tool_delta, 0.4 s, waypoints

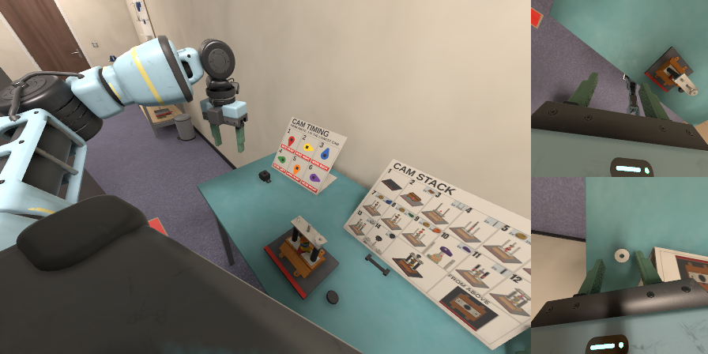R 600 558 23, -1 100 -1, -86 0 50, 53. L -105 262 455, 0 100 0, 89 0 -45, 70. Base. Camera 597, 0 65 76, 100 0 0

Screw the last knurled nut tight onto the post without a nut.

R500504522500500500486 L500499500500500501499 B500500500
